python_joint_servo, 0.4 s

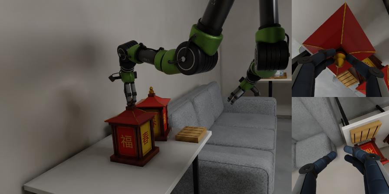R joints 80 -28 111 23 -40 -152, 248 -486 978, 65 -2 -76, 20 97 15, 16, tips 0 -17 145, 12 16 147, -12 16 147. L joints -23 24 78 15 -65 156, 622 -34 1067, 0 1 -100, 71 -70 0, 24, tips 0 21 145, 12 -19 146, -12 -20 146. Torso joints 841. Base. Camera 36 901 1299, 46 -86 -19, -89 -46 -8
right.servo_j([1.390, -0.481, 1.943, 0.396, -0.705, -2.653])
right.gripper.move(0.016)
right.move_thumb(0.000, -0.017, 0.145)
right.move_index(0.012, 0.016, 0.147)
right.move_middle(-0.012, 0.016, 0.147)
left.servo_j([-0.397, 0.424, 1.355, 0.263, -1.133, 2.726])
left.gripper.move(0.024)
left.move_thumb(0.000, 0.021, 0.145)
left.move_index(0.012, -0.019, 0.146)
left.move_middle(-0.012, -0.020, 0.146)
torso.move(0.841)
base.move(0.000, 0.000, 0.000)

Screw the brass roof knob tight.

left.servo_j([-0.418, 0.413, 1.372, 0.143, -1.094, 2.918])
left.gripper.move(0.026)
left.move_thumb(0.000, 0.022, 0.145)
left.move_index(0.012, -0.020, 0.146)
